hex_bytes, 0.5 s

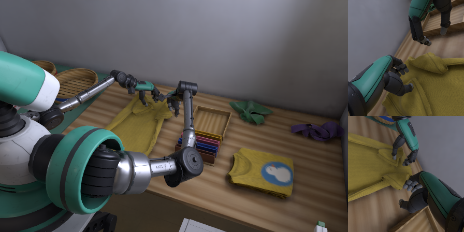R -28 779 949, -1 100 3, -40 -4 92, 34, tips 15 22 124, 21 71 126, 4 71 125, -12 72 122, -27 74 109. L -140 796 1045, 13 99 6, -89 14 -44, 34, tips 15 -22 125, 21 -71 125, 4 -72 125, -13 -71 122, -28 -74 109. Base. Camera 1680, -2 65 76, 100 3 0

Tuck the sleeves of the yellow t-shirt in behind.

800800800800800800A4D80080080080080080080080080080080080080080080081D9205CB8048158C2A44800800800800800800800800800800800800800800800800800800
